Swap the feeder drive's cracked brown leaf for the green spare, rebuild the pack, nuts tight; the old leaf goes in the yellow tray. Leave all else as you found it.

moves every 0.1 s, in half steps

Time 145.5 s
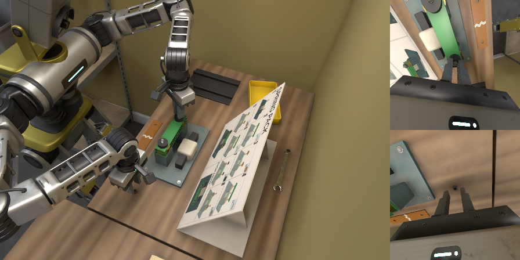C551 R459699355500600500457500410026e405640307 L490678409500600500452500588012e488625481

L500502500500614500500
L500502500500612500500
L500502500500612500500e503510499
L500502500500612500500
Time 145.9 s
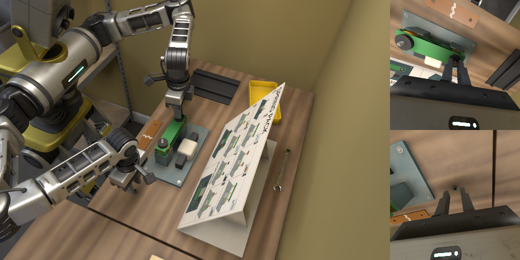C551 R459699355500600500457500410026e405641307 L490678409500600500534500594012e490629481

L500502500500612500500
L500502500500612500500
L500502500500606500500
L500502500500566500500
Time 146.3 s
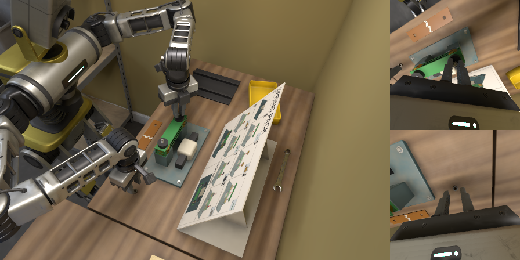C551 R459699355500600500457500410026e405641307 L490678409500600500590500543012e490632481

L500500500501524498500
hold
L500500500500500500500
L500502500500500500515
